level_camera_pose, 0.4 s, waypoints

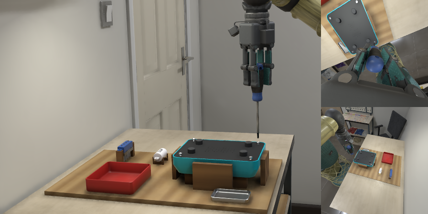R 248 219 1370, 0 100 0, 85 0 52, 31. Base. Camera 1339, -1 20 98, 100 4 0
R562555593500600500585500552031 B500500500

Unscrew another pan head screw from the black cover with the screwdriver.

R562554592500600499594500465022
